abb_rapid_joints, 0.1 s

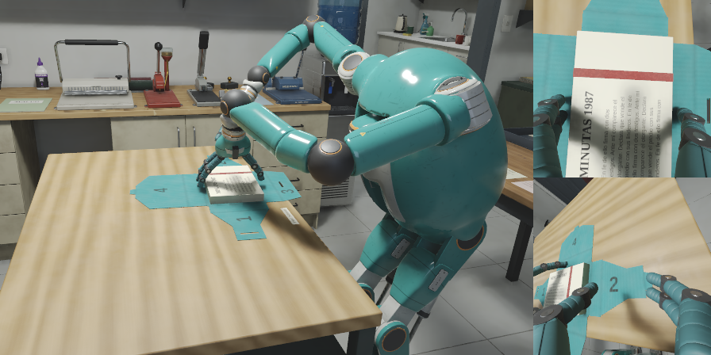R joints 69 115 -71 128 -85 17 -45, 468 -337 909, 58 38 -72, -5 -87 -50, 66, tips 0 -42 146, 12 41 147, -12 41 146. L joints 89 26 -52 84 -103 87 -114, 503 -77 866, -4 -33 -94, -100 7 2, 126, tips 0 83 141, 12 -82 142, -12 -82 142. Torso joints 422. Base. Camera 778 1070 1335, -29 -89 -36, -95 30 4
T_ROB_R: MoveAbsJ [69.4,114.9,-70.6,128.0,-84.6,16.7,-44.8], vmax, fine, tool0;
T_ROB_R: g_MoveTo 65.9;
T_ROB_R: Set_thumb [0.0,-42.1,145.6];
T_ROB_R: Set_index [11.5,40.8,146.7];
T_ROB_R: Set_middle [-11.5,40.9,146.5];
T_ROB_L: MoveAbsJ [89.1,26.5,-51.9,83.8,-102.6,87.0,-114.3], vmax, fine, tool0;
T_ROB_L: g_MoveTo 126.1;
T_ROB_L: Set_thumb [0.0,83.3,141.0];
T_ROB_L: Set_index [11.5,-82.4,141.8];
T_ROB_L: Set_middle [-11.5,-82.3,141.8];
Set_torso [421.6];
Set_base [0.0,0.0,0.0];

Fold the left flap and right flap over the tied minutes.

T_ROB_R: MoveAbsJ [69.5,114.9,-70.6,128.0,-84.8,16.7,-44.6], vmax, fine, tool0;
T_ROB_R: g_MoveTo 66.5;
T_ROB_R: Set_thumb [0.0,-42.9,146.0];
T_ROB_R: Set_index [11.5,40.6,146.9];
T_ROB_R: Set_middle [-11.5,41.3,146.5];
T_ROB_L: MoveAbsJ [91.3,28.0,-50.3,85.1,-100.2,89.4,-113.3], vmax, fine, tool0;
T_ROB_L: Set_thumb [0.0,83.8,140.4];
T_ROB_L: Set_index [11.5,-82.3,141.4];
T_ROB_L: Set_middle [-11.5,-82.7,141.7];
Set_base [0.0,-0.1,0.0];
